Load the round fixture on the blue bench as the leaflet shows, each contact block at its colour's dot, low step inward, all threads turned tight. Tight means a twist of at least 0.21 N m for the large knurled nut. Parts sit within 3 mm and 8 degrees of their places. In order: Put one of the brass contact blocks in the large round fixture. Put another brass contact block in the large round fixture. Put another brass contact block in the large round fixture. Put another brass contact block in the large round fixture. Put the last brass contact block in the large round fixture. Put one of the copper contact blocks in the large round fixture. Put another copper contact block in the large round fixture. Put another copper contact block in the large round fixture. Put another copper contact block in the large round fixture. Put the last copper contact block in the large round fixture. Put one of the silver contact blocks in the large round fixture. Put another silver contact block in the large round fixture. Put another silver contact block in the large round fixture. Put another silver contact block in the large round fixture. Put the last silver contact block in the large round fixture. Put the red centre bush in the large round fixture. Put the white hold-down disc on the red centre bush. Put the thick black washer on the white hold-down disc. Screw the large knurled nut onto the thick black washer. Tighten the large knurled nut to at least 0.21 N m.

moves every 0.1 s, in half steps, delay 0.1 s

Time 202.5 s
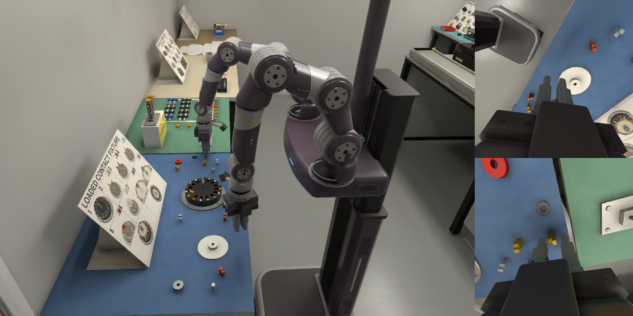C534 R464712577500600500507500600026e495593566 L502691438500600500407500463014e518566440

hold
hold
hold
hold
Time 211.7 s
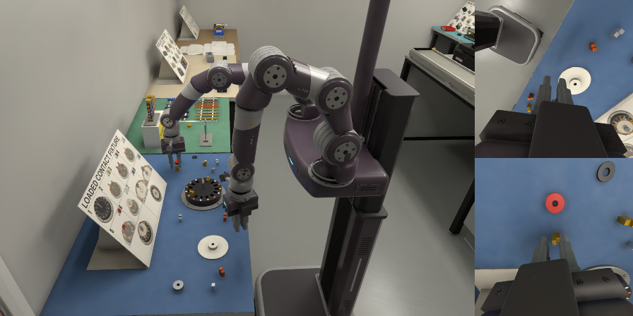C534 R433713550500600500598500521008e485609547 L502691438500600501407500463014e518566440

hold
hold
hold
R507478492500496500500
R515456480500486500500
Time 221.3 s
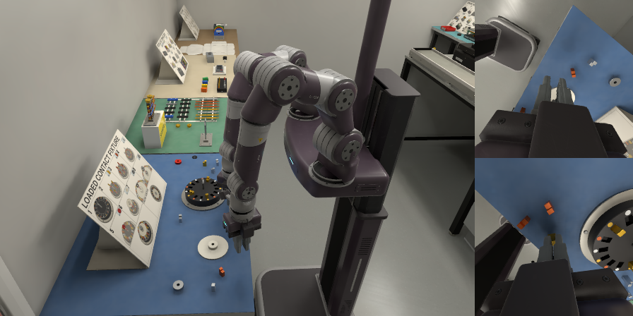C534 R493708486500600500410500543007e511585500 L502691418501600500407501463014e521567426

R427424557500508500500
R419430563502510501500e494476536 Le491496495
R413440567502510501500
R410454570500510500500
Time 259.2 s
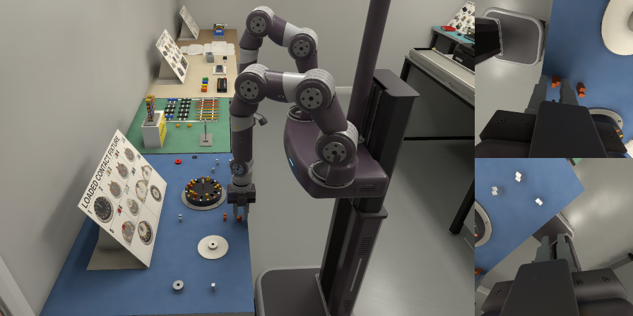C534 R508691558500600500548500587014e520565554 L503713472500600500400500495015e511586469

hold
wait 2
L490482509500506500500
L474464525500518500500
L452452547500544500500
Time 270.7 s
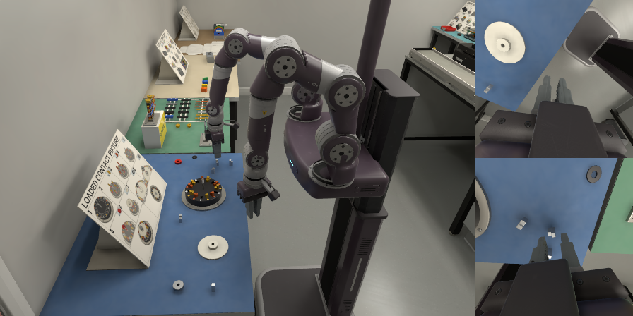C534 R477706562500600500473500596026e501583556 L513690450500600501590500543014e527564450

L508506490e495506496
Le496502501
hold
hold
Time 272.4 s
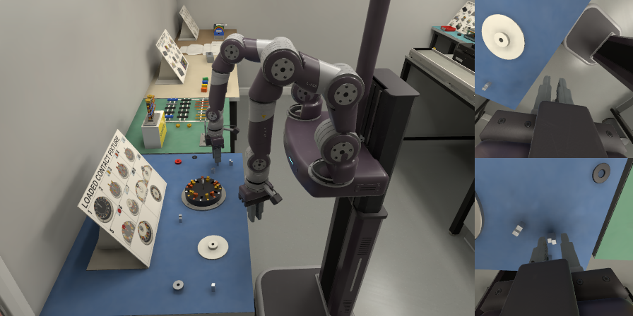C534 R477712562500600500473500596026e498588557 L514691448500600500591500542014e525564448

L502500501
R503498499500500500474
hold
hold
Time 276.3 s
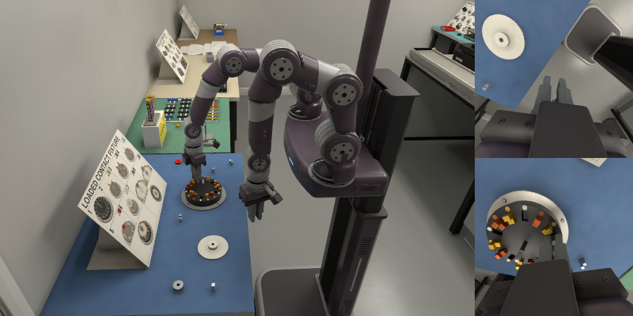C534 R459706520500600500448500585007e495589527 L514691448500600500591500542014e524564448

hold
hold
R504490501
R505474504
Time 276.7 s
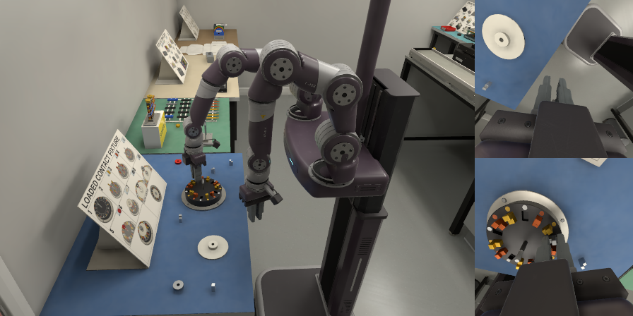C534 R459706520500600500448500585014e495589527 L514691448500600500591500542014e524564448

R514468520500492500512
R527476543500480500500
R540490567500466500500
R551502584500456500500
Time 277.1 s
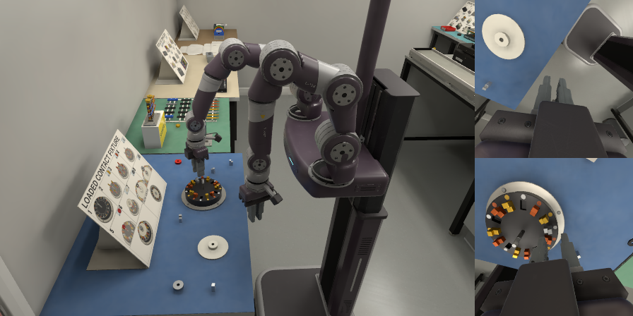C534 R462701524500600500442500582026e498584531 L514691448500600500591500542014e524564448

R551510584500456500500
R545514573501462498500
R533516552501474498500
R519518530500486500500
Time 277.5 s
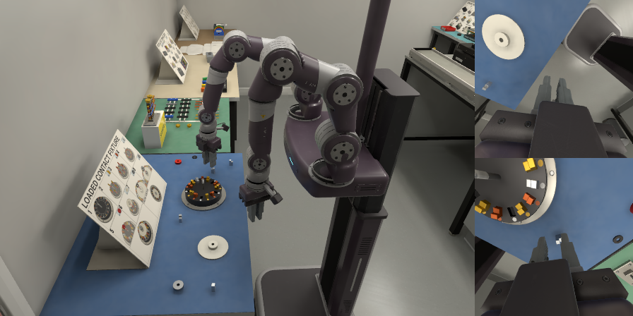C534 R472703541500600499420500560026e499581541 L514691448500600500591500542014e524564448

R510514514
hold
R502500501502500501500
hold
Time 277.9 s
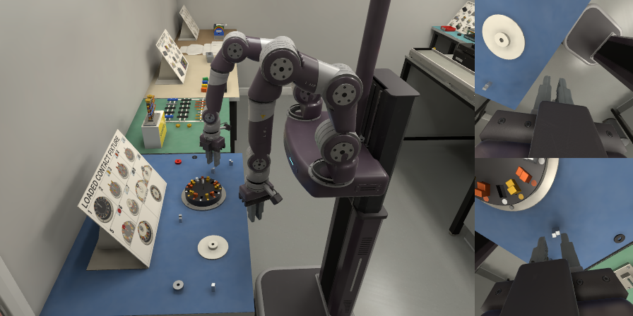C534 R474706545500600499417500555026e499583545 L514691448500600500591500542014e524564448

hold
hold
R502510501
R502522501
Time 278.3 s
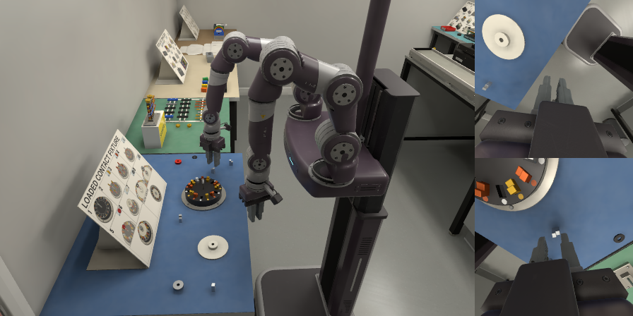C534 R474706545500600500417500555026e499583544 L514691448500600500591500542014e524564448

R502526501
R502522501
R503516499
R503508499
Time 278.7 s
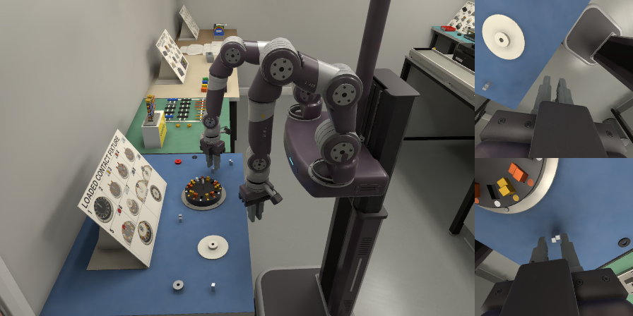C534 R474711545500600500417500555026e497587545 L514691448500600500591500542014e524564448

R502502501
R502500501
hold
R503498499500500500474
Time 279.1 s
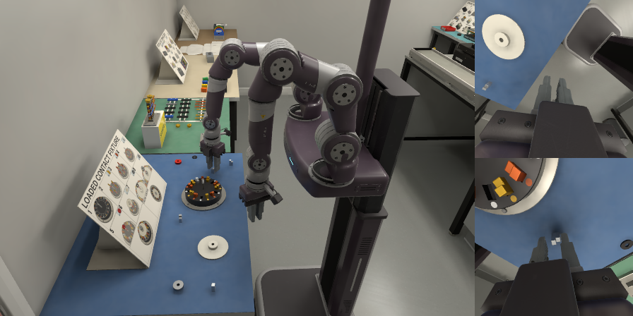C534 R474712545500600500417500555026e496589545 L514691448500600500591500542014e524564448

hold
hold
hold
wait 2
R504480489
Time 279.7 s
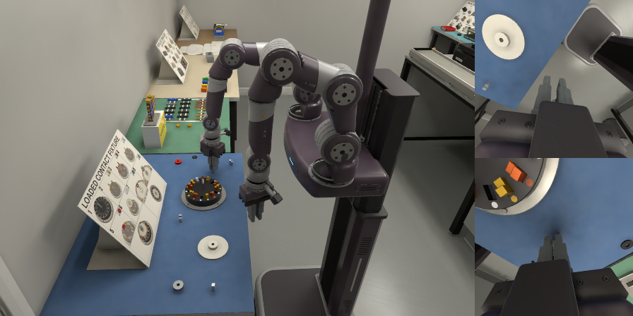C534 R474712545500600500417500555007e496589545 L514691448500600500591500542014e524564448

R505458474500498500500
R506438445500494500500
R511430419500490500500
R513430401501486498500
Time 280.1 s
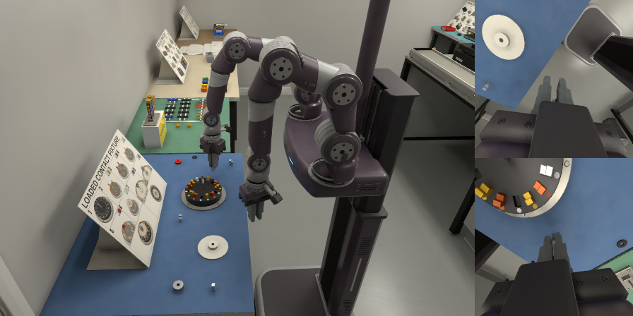C534 R475703537499600500415499553007e500582540 L514691448500600500591500542014e524564448

R513440395499484497500
R515456391498486499500
R515476391498488499500
R511510408498488499500
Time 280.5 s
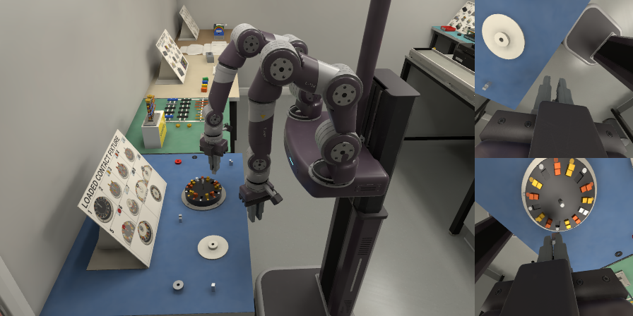C534 R478692514499600501410499544007e508572526 L514691448500600500591500542014e524564448

R508538435498490499500
R505544466
R503534486
R503518497
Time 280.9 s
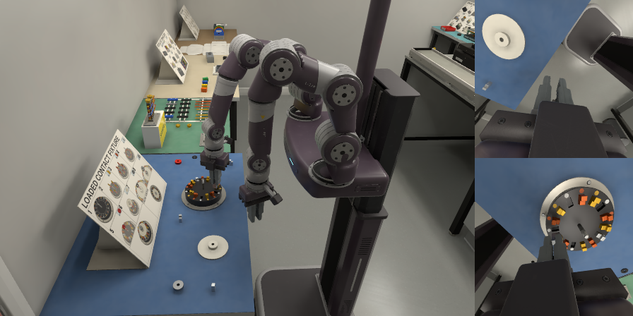C534 R479699502500600501408500539007e507578515 L514691448500600500591500542014e524564448

hold
hold
hold
R499500502
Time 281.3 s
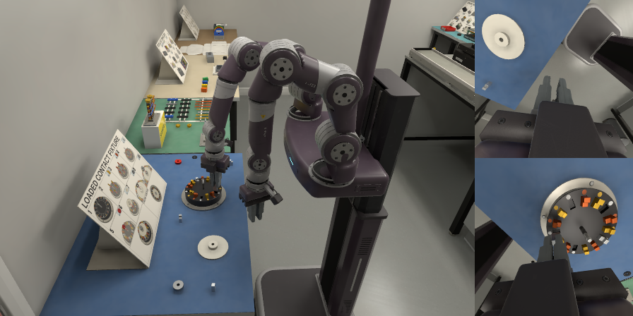C534 R479700502500600500408500539007e506580515 L514691448500600500591500542014e524564448

R499504502
R502508501
R502510501
R502508501
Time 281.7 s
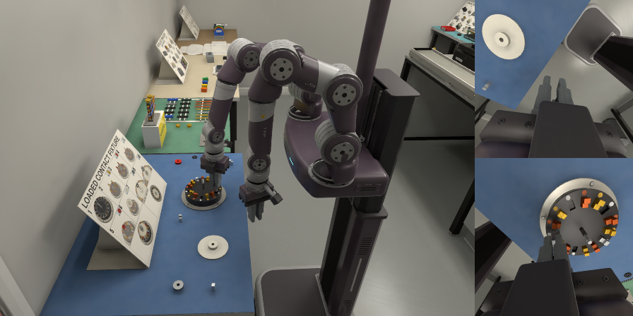C534 R479702502500600500408500539007e506581515 L514691448500600500591500542014e524564448

R501506503
R501504503
R502506501
R502508501
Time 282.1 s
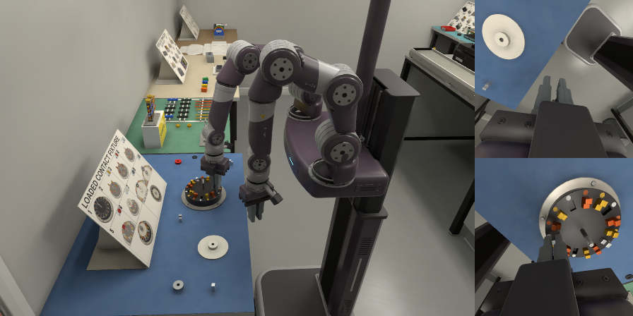C534 R479703502500600500408500539007e505582514 L514691448500600500591500542014e524564448

R502510501
R502510501
hold
R502500501
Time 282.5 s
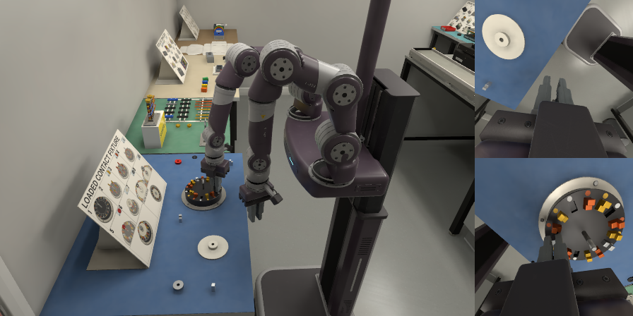C534 R479706502500600500408500539007e504584514 L514691448500600500591500542014e524564448

hold
R502498501498500499500
hold
hold
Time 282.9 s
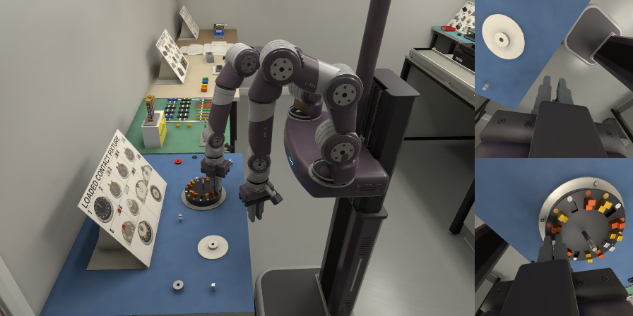C534 R479706502500600500408500539007e504584514 L514691448500600500591500542014e524564448

R502498501500500500510
R502498501500500500507
hold
hold
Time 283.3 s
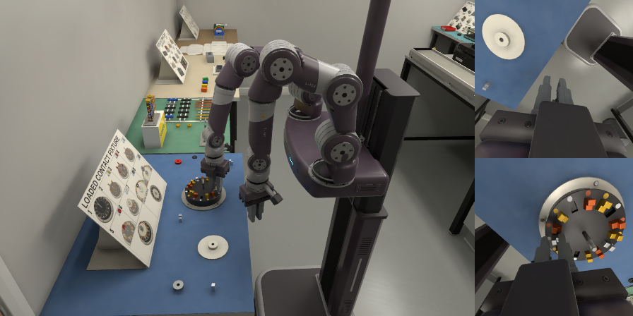C534 R479706502500600500408500539014e504584514 L514691448500600500591500542014e524564448

R502498501500500500512
R504484508
R505468517500498500500
R513468549500494500500
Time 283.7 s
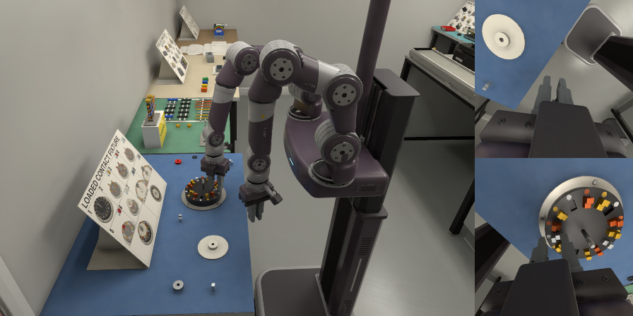C534 R479704503500600500408500538026e504583515 L514691448500600500591500542014e524564448

R518476582500490500500
R523484603500484500500
R526490613500482500500
R529496618502480501500
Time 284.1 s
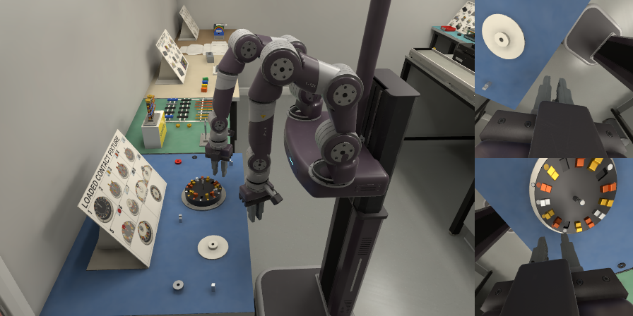C534 R483699521500600499404500530026e506576525 L514691448500600500591500542014e524564448

R529500618502480501500
R528504615503480499500
R526506615503480499500
R524514602502484501500
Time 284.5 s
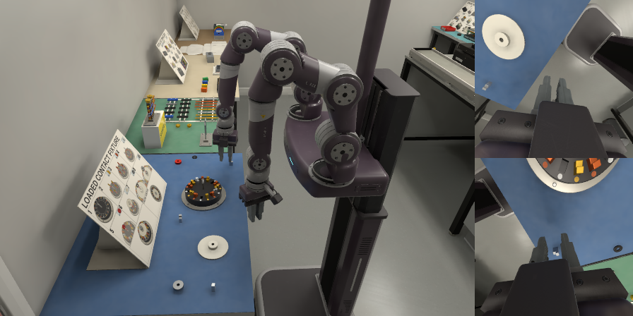C534 R488699546500600499401500515026e506574543 L514691448500600500591500542014e524564448

R520522581500488500500
R513526549
R507526522502498501500
R504518506502498501500
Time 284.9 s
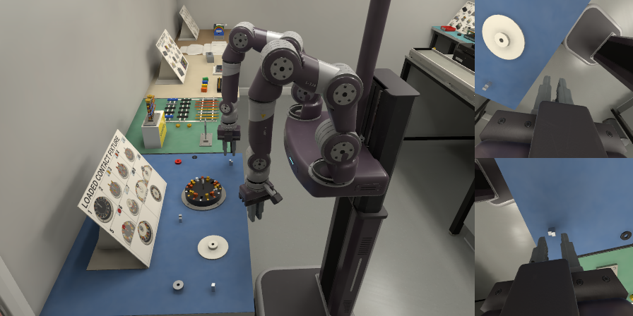C534 R491704561500600499400500508026e506578557 L514691448500600500591500542014e524564448

hold
hold
hold
R502510501
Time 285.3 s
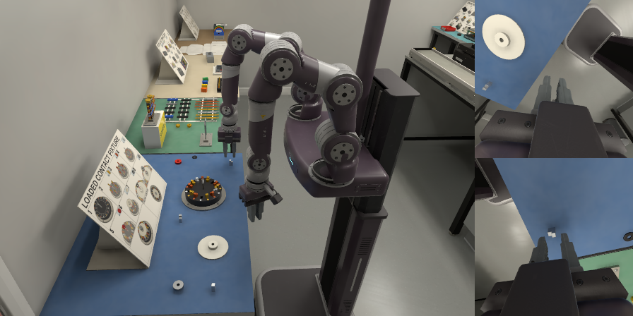C534 R492706561500600500400500507026e505580558 L514691448500600500591500542014e524564448

R501524498
R503526499
R503522499e498522499 Le498500499
R503514499e505518498 Le507500498
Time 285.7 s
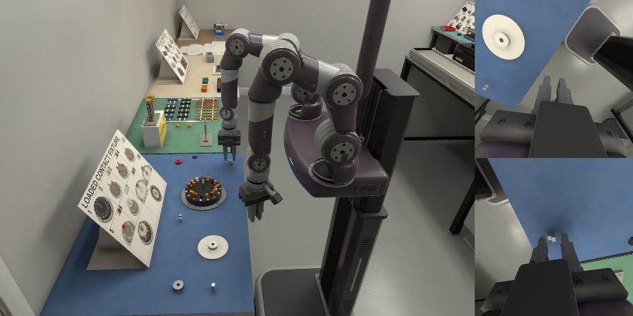C534 R492711561500600500400501507026e503584558 L514691448500600500591500542014e524564448

R503508499e503512499
Re498506499
R502500501 Le502502501
hold
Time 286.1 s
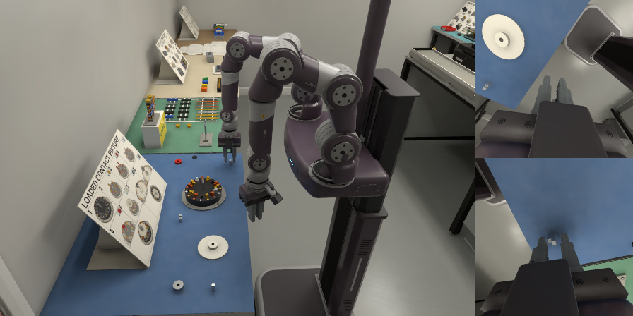C534 R492712561500600500400500507026e503586558 L514691448500600500591500542014e524564448

R503498499500500500474
R503498499 L503498499
hold
hold
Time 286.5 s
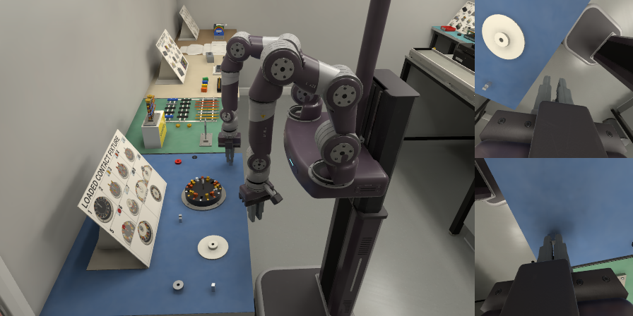C534 R492713561500600500400500507007e503586558 L514691448500600500591500542014e525564448

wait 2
R498480493502498501500
R489462482
R471454456500494500500
R452456430500490500500
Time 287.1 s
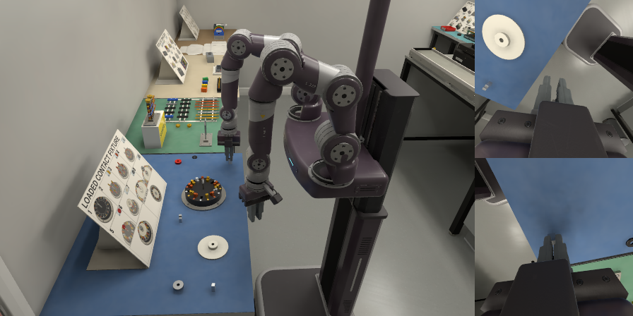C534 R490709559500600500400500506007e504583556 L514691448500600500591500542014e525564448

R439458413500488500500
R435464406498486499500
R434468403498484499500
R434470403497482501500
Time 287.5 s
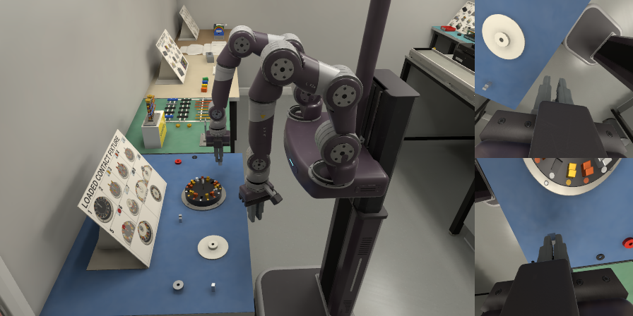C534 R478700542500600501400500498007e504578542 L514691448500600500591500542014e525564448

R434472403497482501500
R435476401497484501500
R436482404498486499500
R439490409498486499500
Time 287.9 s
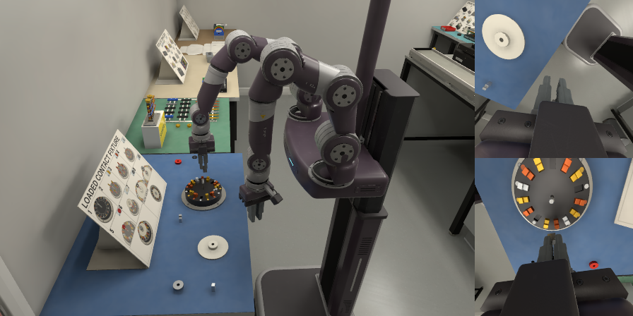C534 R464695522500600501401500485007e502579529 L514691448500600500591500542014e525564448

R451510428497490501500
R465530450497492501500
R482534473
R495530490
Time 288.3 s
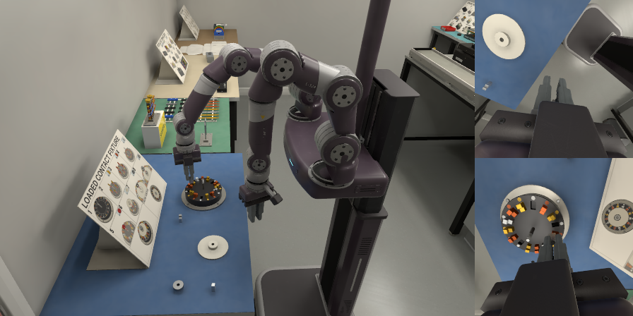C534 R453696506501600501402501478007e498587520 L514691448500600500591500542014e525564448

R501518498
hold
hold
hold
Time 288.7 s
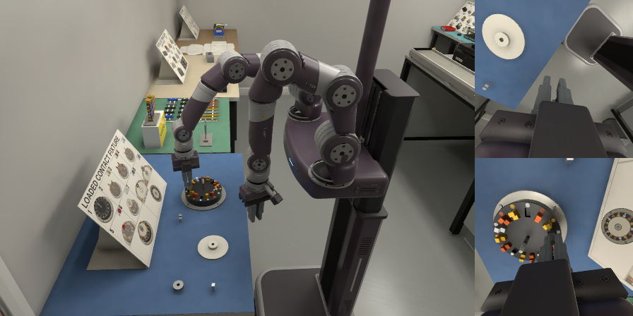C534 R452701505500600500403500477007e496591519 L514691448500600500591500542014e525564448

R504500501
R503504503
R501508503499500502500
R502508501
R502506501
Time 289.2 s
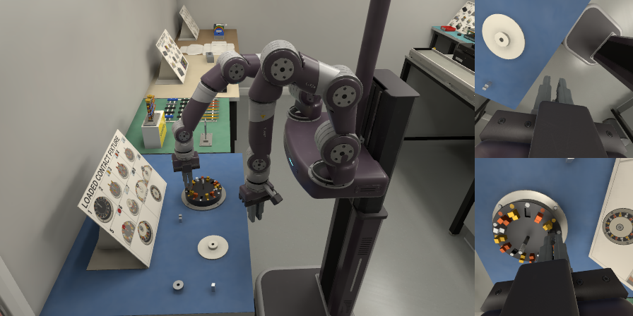C534 R452702505500600500403500477007e496592519 L514691448500600500591500542014e525564448

R502506501
R502506501
R504508501
R504508501
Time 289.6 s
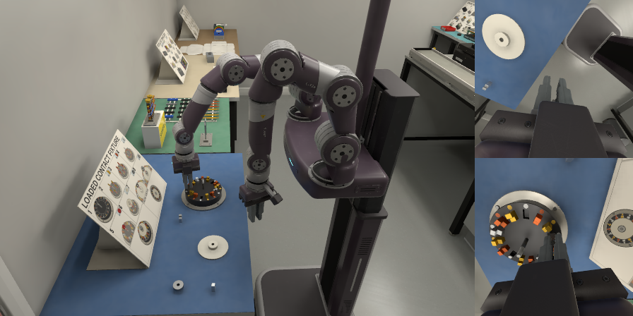C534 R452704505500600500403500477007e496593519 L514691448500600500591500542014e525564448

R502510501
R502508501
hold
hold
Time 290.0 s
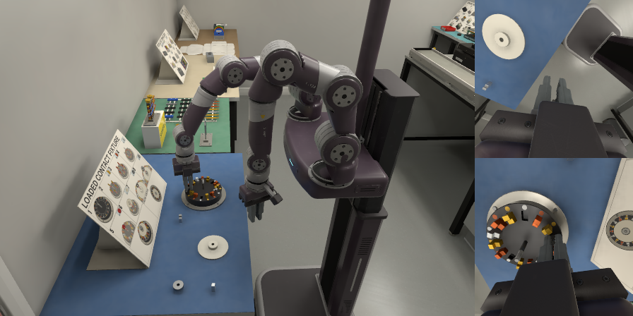C534 R452706505500600500403500477007e495595519 L514691448500600500591500542014e525564448

R502498501500500500510
R502498501500500500507
hold
hold
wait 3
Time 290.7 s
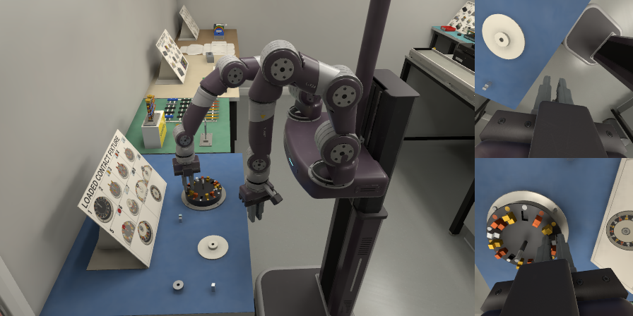C534 R452706505500600500403500477014e495595519 L514691448500600500591500542014e525564448

hold
R504486501 L496496492500496500512
R507464505 L486494478500490500500
R519440517 L472498454500476500500
R540420537 L454512427500456500500
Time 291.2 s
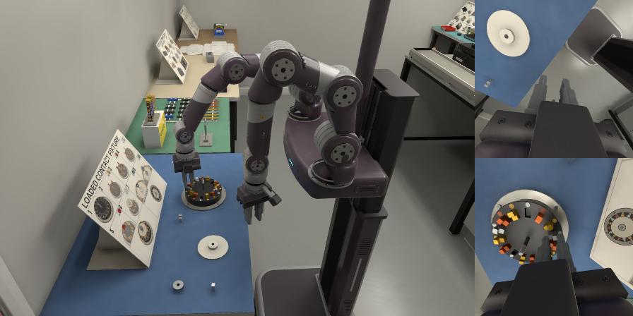C534 R453701506499600500403499477014e496592519 L511690445500600500588500547026e525564446

R561422557 L441524408500436500500
R578440574 L434528399500422500500
R589464584e525460526 L432530398497418501500e474548436
R594480590 L432532398497418501500
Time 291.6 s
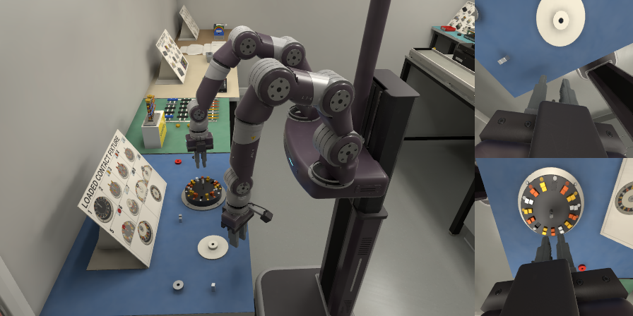C534 R466687518499600500403499477014e506574527 L498696425500600501556499583026e518570433

R597490593 L436532404497426501500
R597502591 L445530415497440501500
R597510591 L457528434497458501500
R594514588 L474524459497476501500
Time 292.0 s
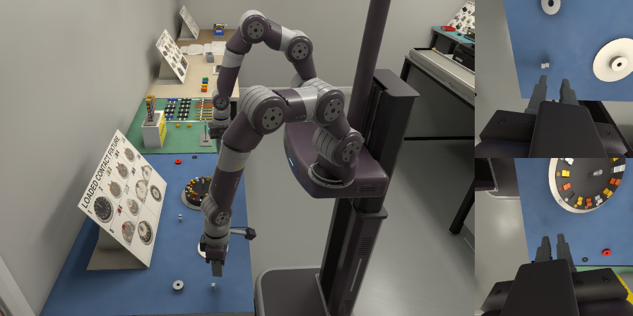C534 R486686537499600499403499477014e514565538 L485703406500600501509499600026e513581420

R589516584 L488516481
R581518577 L496506494497496501500
R566516561501500498500
R545510541
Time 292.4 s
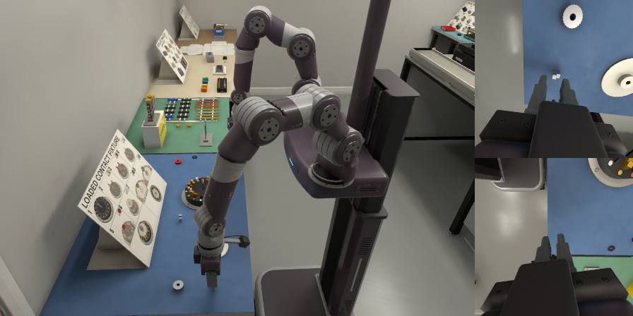C534 R504690554499600500403499477014e518564550 L482706402500600500502500600026e510586417

R526506524
L502500501
R506500502
hold
